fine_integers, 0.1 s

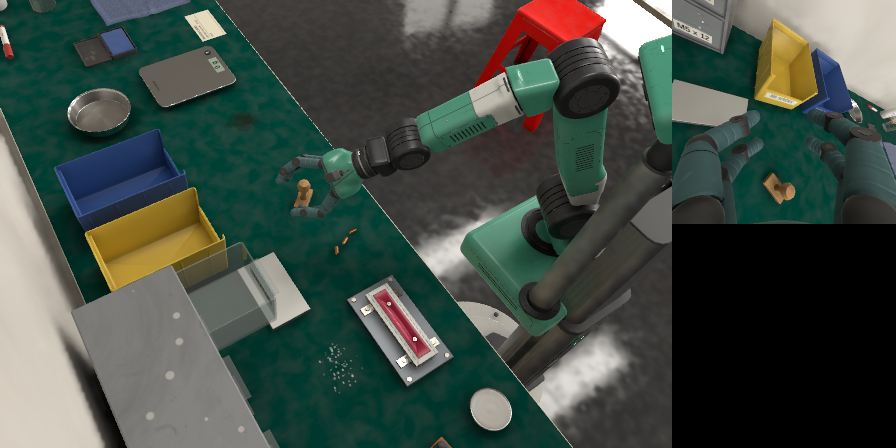R 344 537 190, 38 73 -57, 83 0 55, 52, tips 18 -34 146, 18 34 146, -18 34 146, -18 -34 146. Camera -228 879 1096, 43 -35 -83, -54 -84 7
34355,53657,19034,-16162,-20936,-13647,5226,1846,-3404,14636,1842,3423,14635,-1842,3394,14640,-1842,-3377,14628

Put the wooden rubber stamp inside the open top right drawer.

36944,51807,18145,-18524,-19619,-12356,5255,1846,-3425,14612,1842,3459,14621,-1842,3470,14621,-1842,-3448,14597
